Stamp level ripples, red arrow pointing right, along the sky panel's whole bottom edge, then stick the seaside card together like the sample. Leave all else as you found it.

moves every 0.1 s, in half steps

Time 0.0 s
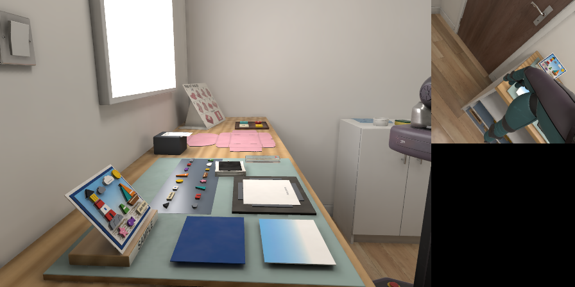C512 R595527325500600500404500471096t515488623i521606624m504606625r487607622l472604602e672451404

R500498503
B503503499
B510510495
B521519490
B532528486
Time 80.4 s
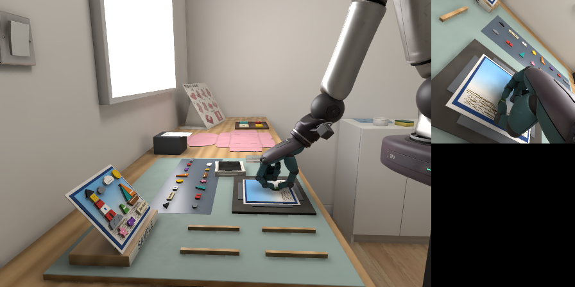C512 R536571424497600500400497509001t517534605i519557606m506543573r490540565l479539559e592437419

Rt500501500i500499500m500501500l500500499
R502508501m500500498r500501498l500500498
hold
Rm500500497r500500497l500501498
R503506500
R503494500
R498480503i500500501m500500499r500501499l501500499
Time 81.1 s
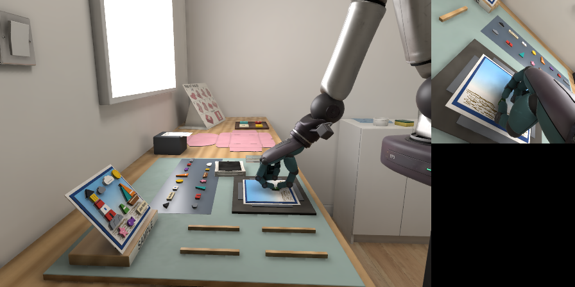C512 R536571424497600500400497509000t517535605i519556606m507544570r490540562l478540556e592437419

R474464517500502500500t500499501i499502501m499500500r500501500l501500500
R441452535t500496501i499506501m500500502r500500502l500500502
R408454555500504500500t500495501i499508501r500499503l500499503
R387466569500506500500t500495501m500500502r500499503
R375478577500506500500m500500502r500500502
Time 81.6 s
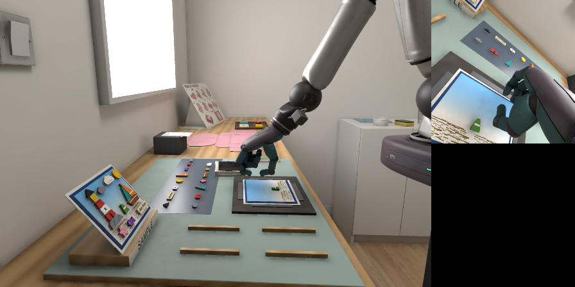C512 R522564432497600500401497511010t517529606i518564608m506544572r490540565l479539559e594436424

R371490579500506500500m500500502l500500501
R368498580499506502500m500500502
R372506578500506503500
R387514569500506503500
R411520555
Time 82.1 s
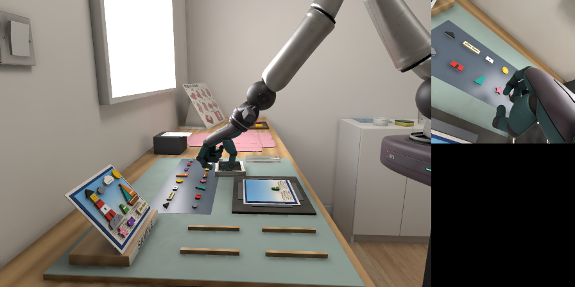C512 R498565447497600500401497515011t517528606i518565608m506543574r490540566l478539559e583444437

R443518534
R471510520
hold
hold
R500500500500502500500
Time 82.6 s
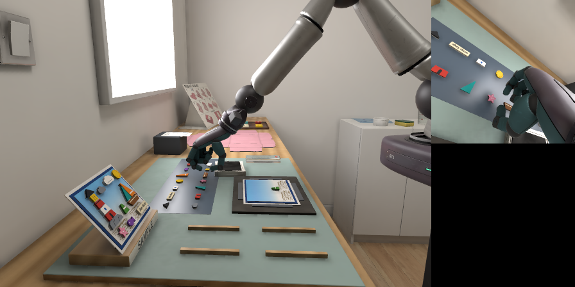C512 R492567450497600500401497515011t517528606i518565608m506543574r490540566l478539559e579448441

hold
hold
R503498500
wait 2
R503498500
R504498498
hold
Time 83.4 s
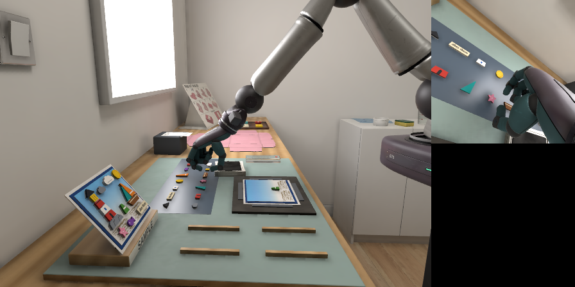C512 R493567450497600500401497516011t517528606i518565608m506543574r490540566l478539559e579448440

hold
R501498498
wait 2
R492514491500498500500
R485528483
R484538482
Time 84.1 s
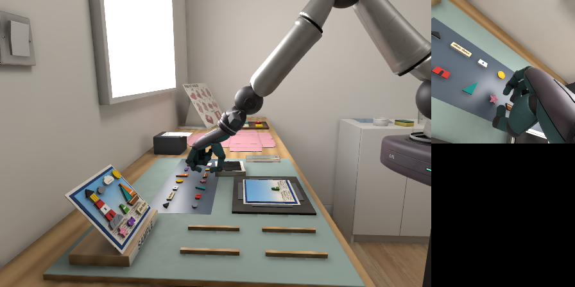C512 R492568449497600500401497516011t517528606i518565608m506543574r490540566l478539559e577449440

R487534487
R495524493
R501516498
hold
R501504498
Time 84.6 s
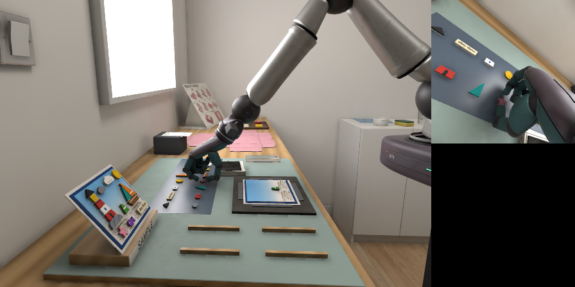C512 R490573447497600500401497515011t517528606i518565608m506543574r490540566l478539559e573453438

hold
Rt500505500i500495500
hold
Ri501495500
Rt500499500i501495500
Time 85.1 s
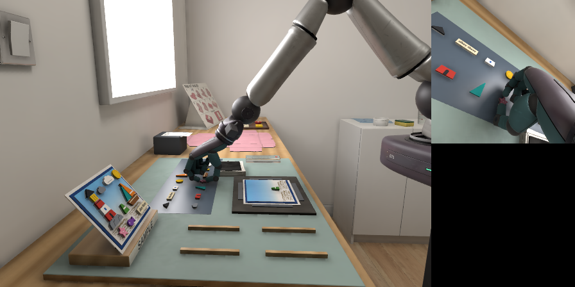C512 R490573447497600500401497515006t517532607i518561608m506543574r490540566l478539559e573453438

Rt500499499i500498499
Rt500501498i500497498m500500498r500500498l501500498
Rm500500497r500500497
R502494501t501503499i501497499m500500497l501500497
R502490501m500500497r500500497
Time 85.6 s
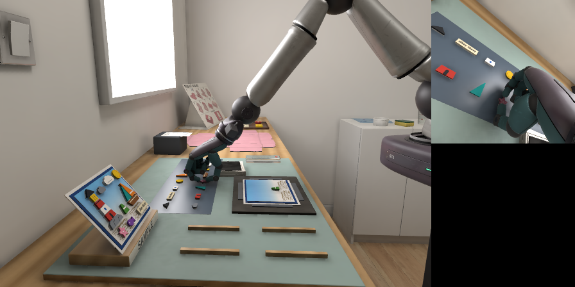C512 R490573447497600500401497515006t518531606i518560608m506544571r490540563l479539557e573453438

R502480501t500502499m500500497l500500498
R504472498i500496498m500500497r500501498l500501498
R517462488
R536456477
R565458457
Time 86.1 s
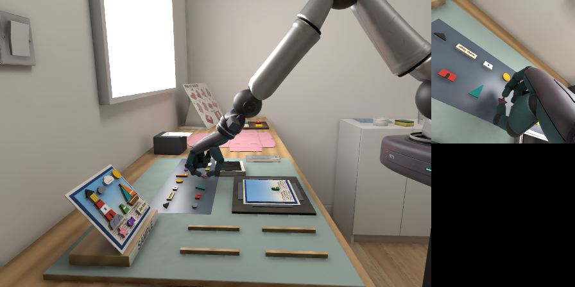C512 R492568446497600500401497515006t518532607i518560609m506544568r490541561l479540555e577449437

R590462438
R608472425
R617478419
R621486417
R623492419
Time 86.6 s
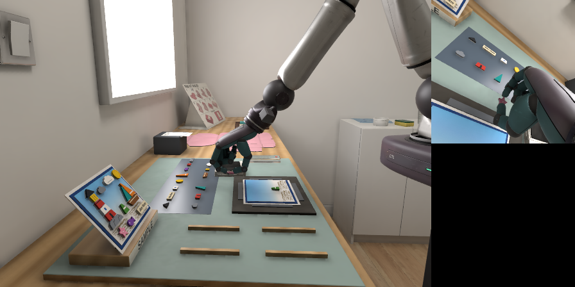C512 R511563432497600500401497515006t518532607i518560609m506544568r490541561l479540555e588439422

R624500417
R621506417
R616514421
R606520431
R583526446
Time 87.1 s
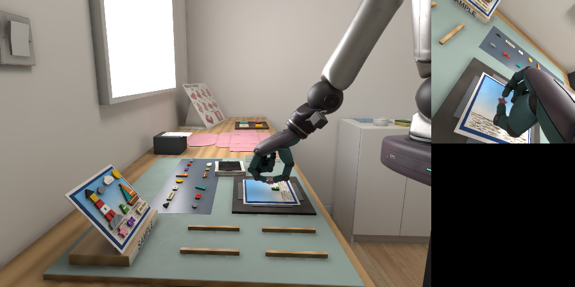C512 R531564418497600500401497515006t518532607i518560609m506544568r490541561l479540555e600434406

R560530463
R535524479
R517514491
hold
hold
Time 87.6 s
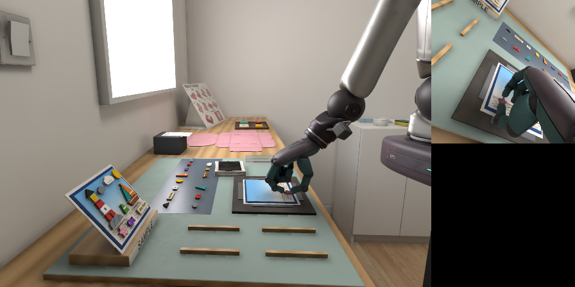C512 R541568411497600500401497515006t518532607i518560609m506544568r490541561l479540555e600436400

hold
hold
hold
hold
R499500502
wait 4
R503502502
R506506502500502500500
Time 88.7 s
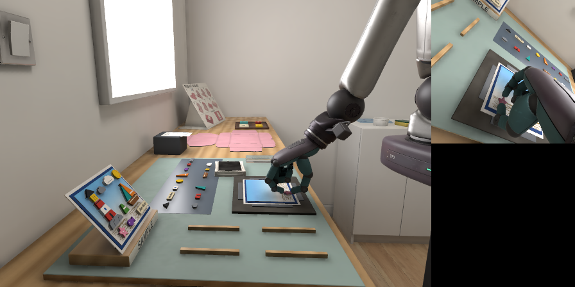C512 R540569411497600500401497515006t518532607i518560609m506544568r490541561l479540555e600436400

R506510502
R504512501
R502512501
Rt499501499i501497499r500500499
Ri500499500
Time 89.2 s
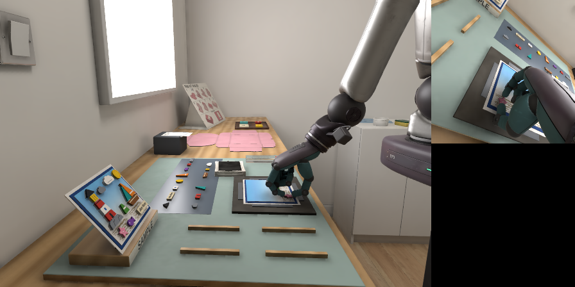C512 R541571411497600501401497516006t518532607i518560609m506544568r490541561l479540555e597437399

Rt500499500i500501500r500500501
R502500501t500496502i499503500r500500501
Rt500496501
Rt500499500i499503500m500500502r500500501l500500502
R502498501i500502499m500500504r500500502
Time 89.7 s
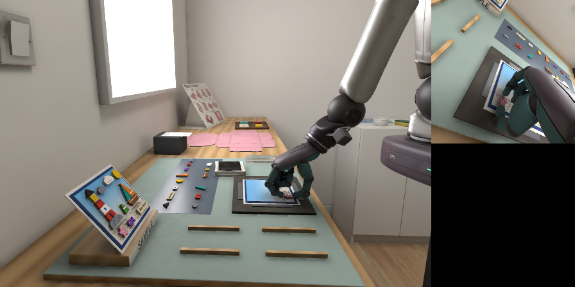C512 R541571411497600500401497516010t517528608i518563609m506544568r491541561l479540555e597437399

R500490503498500493500i500501499m500500505l500500503
R503480502497500485500t500501499m500500504r500500502
R520480503496500476500r499500502l500500502
R539490503495500473500
R540506504496500479500m500500501r500500502l500499501
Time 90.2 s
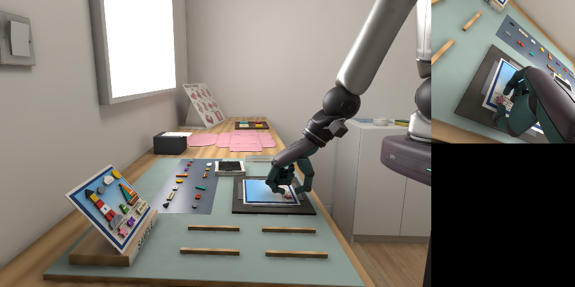C512 R543569411507600499402507516010t517530606i518565608m506543573r490541564l478540558e601435402

R529518502
R514518501r500499501
Rl501500501
Ri500500501
R507508501
Ri500500502
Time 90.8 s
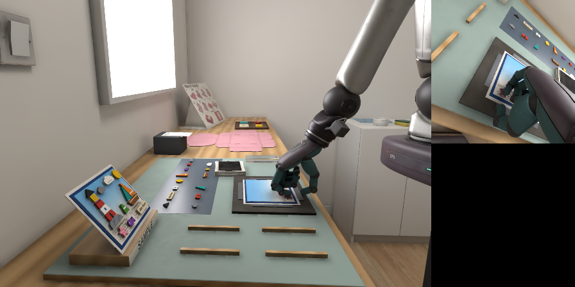C512 R546570411511599497402512516009t517530606i518564606m506543574r490540566l479539560e600434404

hold
Ri499500503
R507498501
R506486502t500502500i500499503
R488474519i500499500l500500499
R461462543502500501500t500504499i500497498m500500497r500501498l500500497
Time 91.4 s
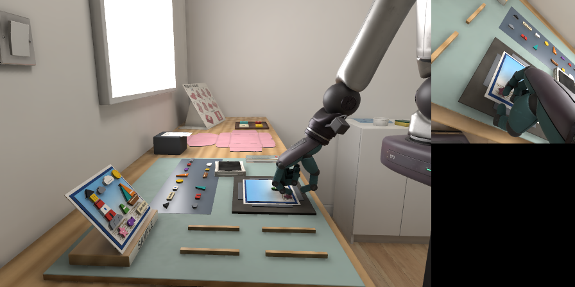C512 R546568412512599498402513516007t518531606i518563608m506543574r490540566l479539559e602434405

R430462569502500504500i500497498r500500497
R412468589501500506500t500499500i500499500m500500499r500500499l501500500
R401478600501500506500t500499500i500499500m500500502r500500501l500500502
R397484605501500508500t500499501i500501501r500500502
R396490606501500508500r500500502
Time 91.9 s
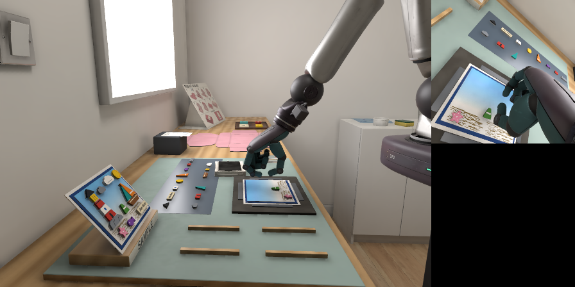C512 R528563429509600499402509516005t518532606i518562608m507543573r490540565l478539559e598434420

R396492606501500508500
R396494606501502508500
R394496608501502508500
R396498606501502508500
R396500606501500508500
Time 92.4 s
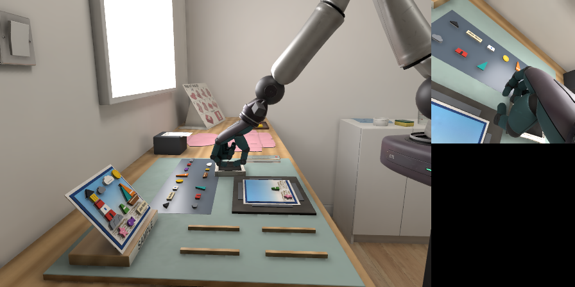C512 R510563447505600499401505517005t517532606i518562608m507543574r490540566l478539559e589440438

R396502606501500508500
R394504605501500508500
R395506603501502508500
R397510602501502508500
R407514592501502508500
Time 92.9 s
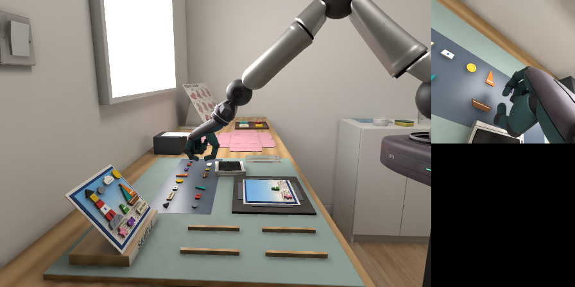C512 R487564469500600500401500517005t517532606i518562608m507543574r490540566l478539559e581452455

R422518579502500507500
R447516555
hold
hold
hold
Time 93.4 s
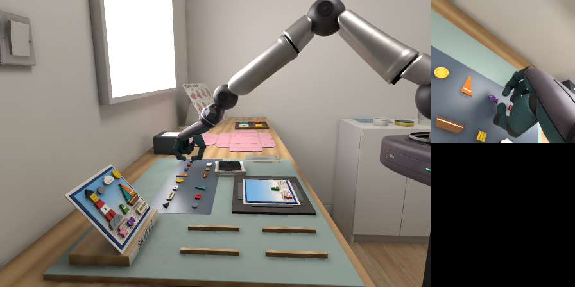C512 R478567478497600500401497517006t517532606i518562608m507543574r490540566l478539559e576462462

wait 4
R502498497
hold
hold
hold
R493514489
R485528483
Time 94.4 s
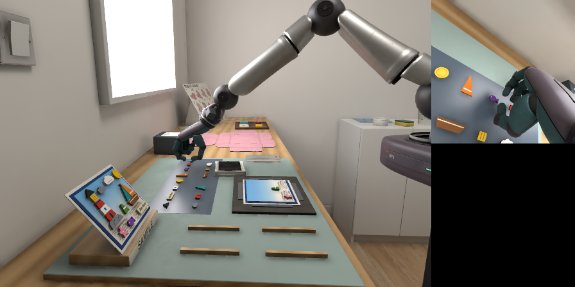C512 R478567478497600501401497517006t517532606i518562608m507543574r490540566l478539559e576462462

R484536482
R489532489
R497524495
R500516497
R501508498
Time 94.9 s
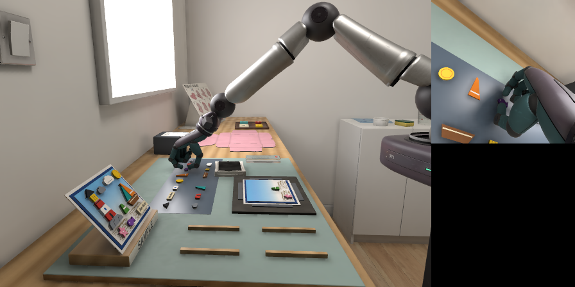C512 R475573475497600501401497517006t517532606i518562608m507543574r490540566l478539559e572466461

hold
hold
Rt500505500i500495500
hold
Ri501495500
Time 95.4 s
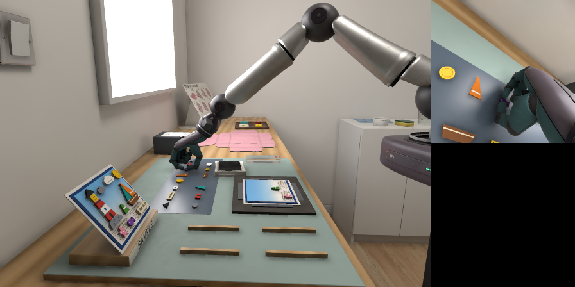C512 R476574475497600501401497517001t517535607i518558608m507543574r490540566l478539559e572466461

Rt500498500i501495500
Rt500498499i500499499
Rt500501498i500497498m500500499r500500498l501500499
Rm500500497r500500497l501500497
R503494500
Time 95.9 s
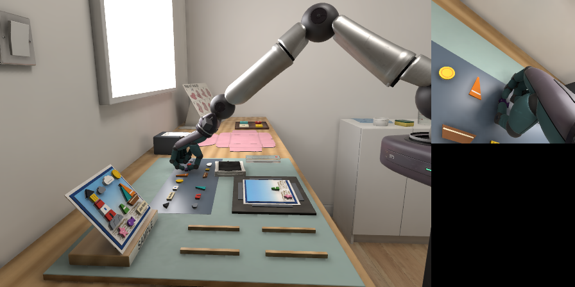C512 R475574475497600501401497517001t517534606i518557608m507543572r490540564l479540558e572466461

R503490500t500503499m500500497r500500497
R503480500m500500497r500500497l500500498
R505472497
R518464486m500501498r500501498l500501498
R536458470
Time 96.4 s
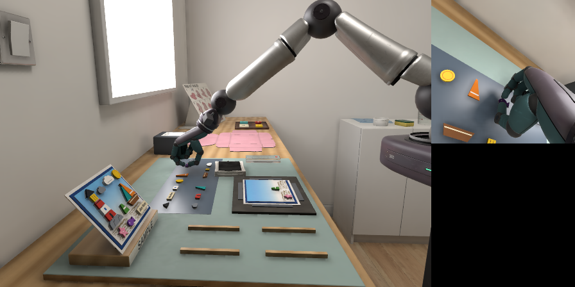C512 R477570474497600501401497517002t517534606i518557608m507544568r490540561l479540555e573464460

R564460448
R587464429
R603472415
R612478407
R616484405
